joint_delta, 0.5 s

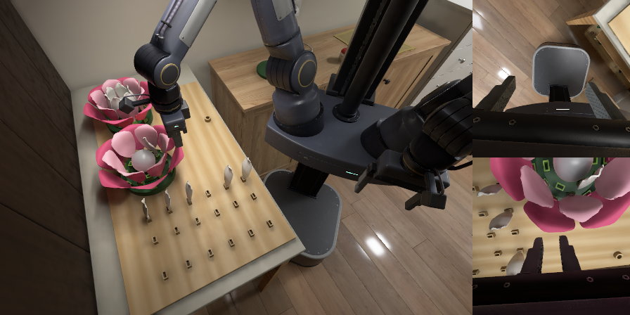R joints 28 8 -4 111 -23 52 24, 332 -429 189, -1 -2 -100, -68 -73 2, 22. L joints -32 14 -2 127 -22 51 45, 302 101 203, 0 0 -100, 0 -100 0, 100. Torso joints 570. Base. Camera 666 -121 684, -55 -22 -80, -39 92 2

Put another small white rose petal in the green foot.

R454452566627427435183500 B500500500
